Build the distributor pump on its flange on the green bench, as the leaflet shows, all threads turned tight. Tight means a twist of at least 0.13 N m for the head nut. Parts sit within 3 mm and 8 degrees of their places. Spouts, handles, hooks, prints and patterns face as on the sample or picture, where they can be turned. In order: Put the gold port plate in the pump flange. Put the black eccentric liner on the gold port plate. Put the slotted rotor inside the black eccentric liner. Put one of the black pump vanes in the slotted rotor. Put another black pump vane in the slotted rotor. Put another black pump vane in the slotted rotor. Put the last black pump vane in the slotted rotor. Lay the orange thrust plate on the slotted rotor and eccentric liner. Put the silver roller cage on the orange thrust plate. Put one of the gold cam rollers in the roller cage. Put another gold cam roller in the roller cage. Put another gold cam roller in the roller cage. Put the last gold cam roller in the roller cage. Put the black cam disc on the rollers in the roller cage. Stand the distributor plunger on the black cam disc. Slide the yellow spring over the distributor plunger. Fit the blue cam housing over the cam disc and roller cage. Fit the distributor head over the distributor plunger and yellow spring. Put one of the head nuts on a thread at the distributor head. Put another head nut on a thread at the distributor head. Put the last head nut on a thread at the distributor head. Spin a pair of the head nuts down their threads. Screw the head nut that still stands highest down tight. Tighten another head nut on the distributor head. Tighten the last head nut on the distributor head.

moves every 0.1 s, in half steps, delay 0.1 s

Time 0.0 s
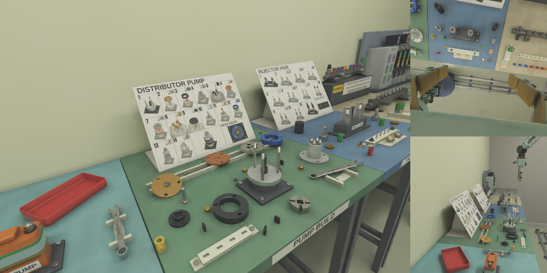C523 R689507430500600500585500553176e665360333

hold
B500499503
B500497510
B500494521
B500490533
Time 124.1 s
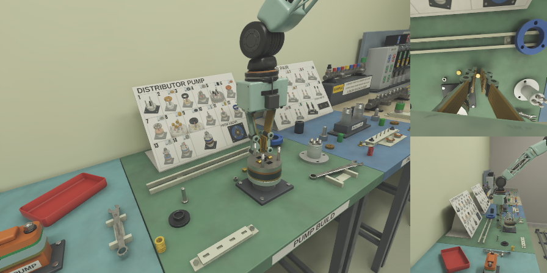C523 R537579391500600499594500534017e598421322

hold
hold
R500494500
R500486500
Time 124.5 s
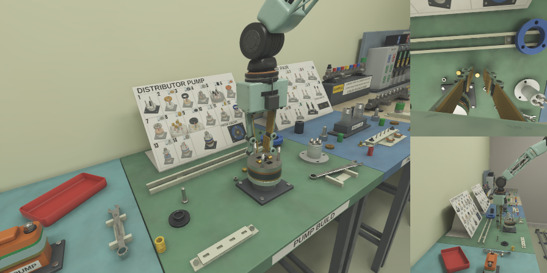C523 R537580391500600499594500533033e597421322

R500480500
R500480500
R500488500
R500494500
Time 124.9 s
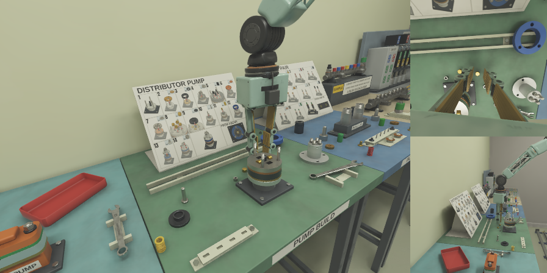C523 R537576391500600500594500533033e599420321

hold
hold
R500484500500496500500
R500468500500486500500
R496464497503458501500
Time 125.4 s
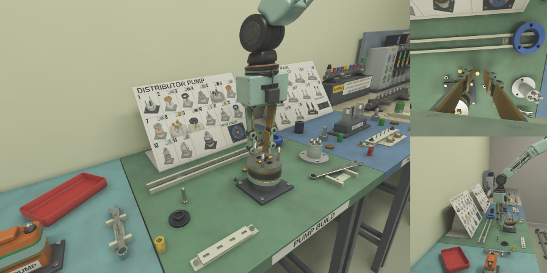C523 R537575391500600500594500534033e599419320

R493476495502432499500
R492492493500424500500
R494508497500430500500
R496516497500454500500
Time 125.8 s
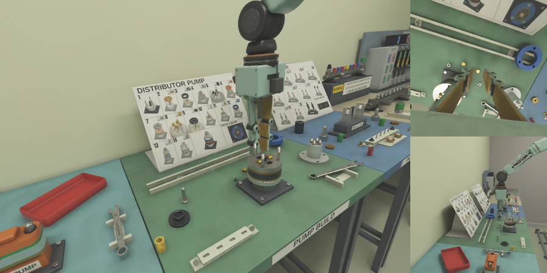C523 R536569390500600501572500569033e600417317

R499516498
R502510499
hold
R500500500500500500500
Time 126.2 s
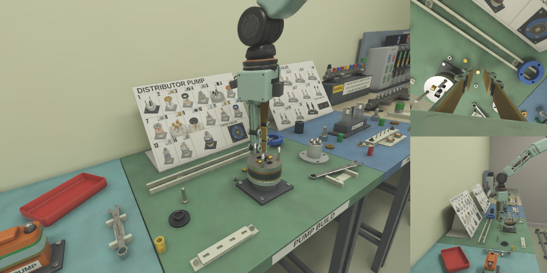C523 R535572390500600501556500583033e599418318

hold
hold
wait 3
R497516499500480500500
R495532498500464500500
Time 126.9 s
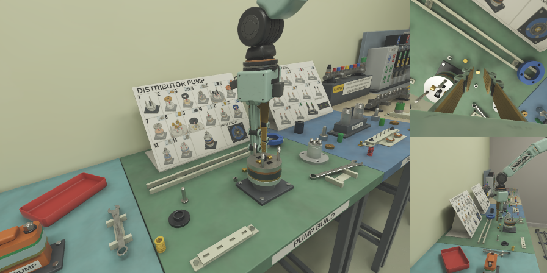C523 R535572390500600501555500583033e599418318

R493540499500468500500
R496532497500484500479
R499518498500494500500
R500506500
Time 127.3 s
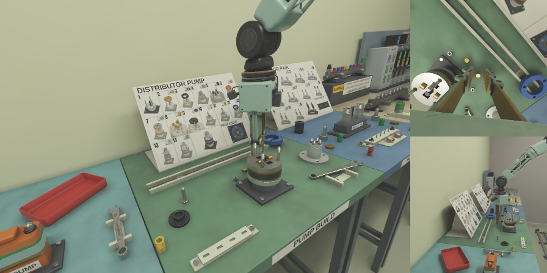C523 R534580389500600500539500592027e596421321

hold
hold
hold
R500478500500498500500
R501454497500492500500
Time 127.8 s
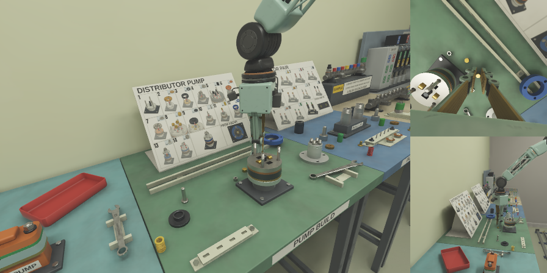C523 R534580389500600500538500592014e596421321

R502422487500468500500
R506412477500442500500
R508418468500424500500
R507438467499416498500
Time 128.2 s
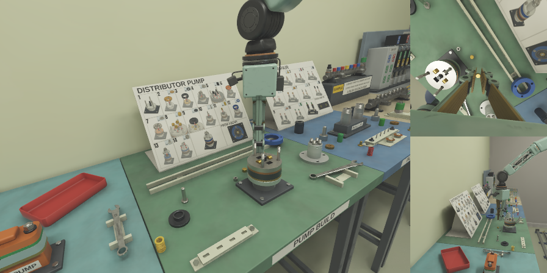C523 R535566387500600501517499599014e601415315

R506458465498412496500
R506466465499412498500
R509472466499412498500
R509476466499412498500
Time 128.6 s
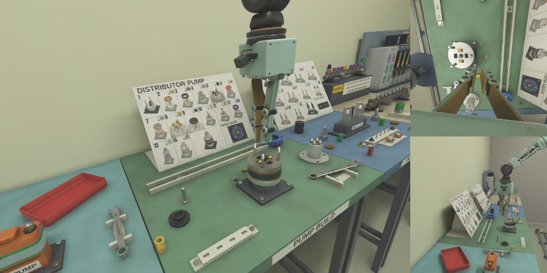C523 R536555380499600501456499590014e606408306

R509478466497414499500
R509478466497414499500
R507482467499412498500
R506482465499412498500
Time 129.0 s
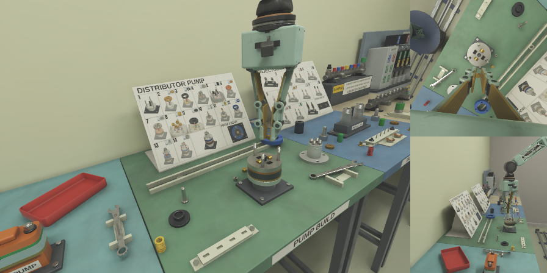C523 R538550373499600501411499545014e609404300

R509484466499412498500
R509490466499412498500
R506496469497418499500
R506506472497428499500
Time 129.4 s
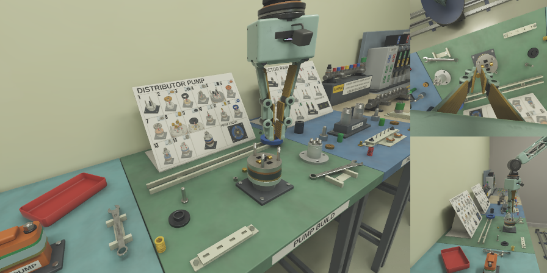C523 R540547365500600501402500482014e612400295

R504518482497454499500
R502522492
R503518496500498500500
R505506493500500500500
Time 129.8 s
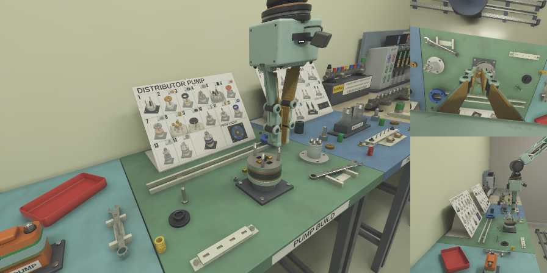C523 R540550361500600500414500449014e612400294

R506498490
R507498492
R508500489
R506500490
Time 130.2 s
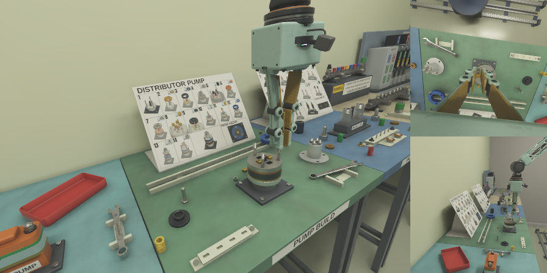C523 R541550360500600501414500449014e613399293

R504502491
R504504491
R505506493
R503506494
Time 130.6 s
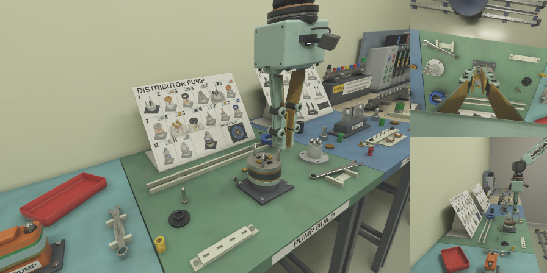C523 R542550358500600501414500449014e614398292

R503506496
hold
R496494497
R490486494
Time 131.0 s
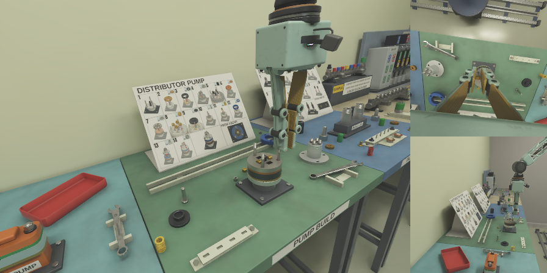C523 R543551357500600501414500449014e614398291

R475492486
R464510483
R472534486
R488544495
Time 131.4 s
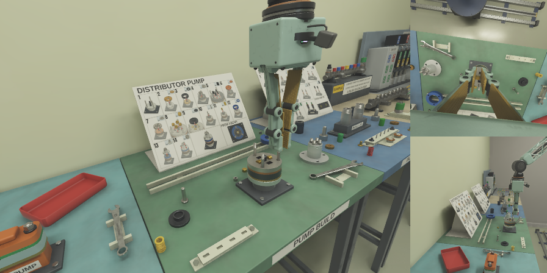C523 R538550355500600500414500449014e612399291

R500540500
R500526500
hold
R498502501
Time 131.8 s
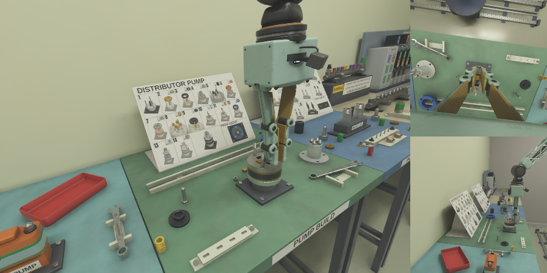C523 R537558354500600500414500449014e608401293

R500500500
hold
hold
R502504499
R503506496
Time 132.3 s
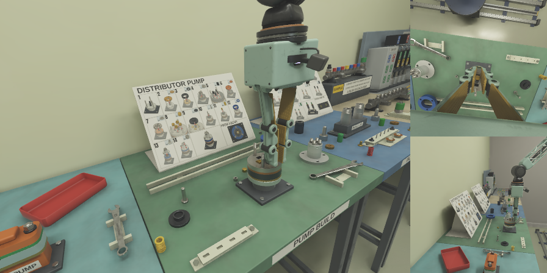C523 R537558354500600500414500449014e608401293

R503508496
R501508497
R498506501
hold
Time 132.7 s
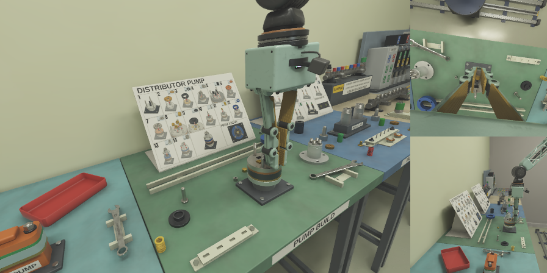C523 R537560354500600500414500449014e607402293

R497502504
hold
R497502504
R499500503
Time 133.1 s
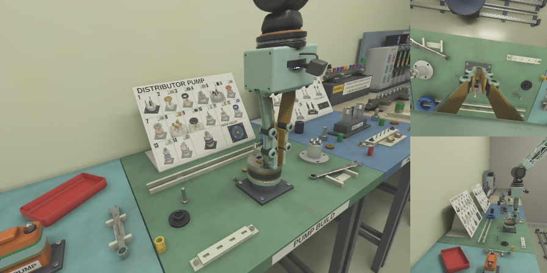C523 R537560354500600500414500449014e607402294

R500502500
R502502499
hold
hold
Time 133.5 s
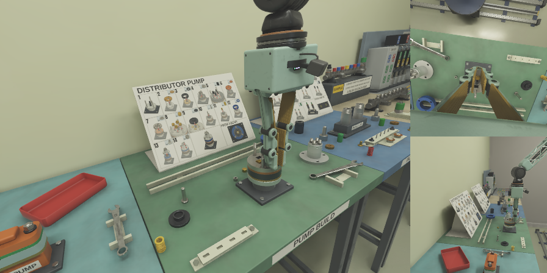C523 R537560354500600500414500449014e607402294

hold
R500500500500500500505
hold
hold
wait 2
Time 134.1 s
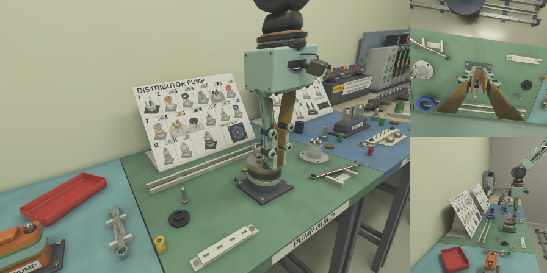C523 R537560354500600500414500449019e607402294

hold
R500482500
R500460500
R500444500
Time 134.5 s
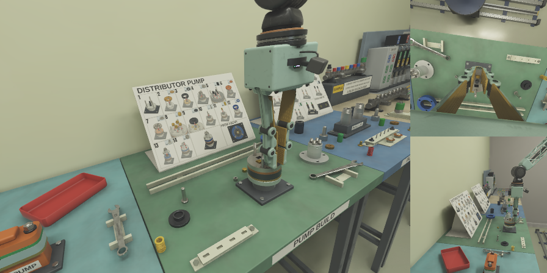C523 R537558354500600500414500449019e607402293

R497444504500508500500
R491454514499536498500
R483468527499564498514
R477482537498580501500
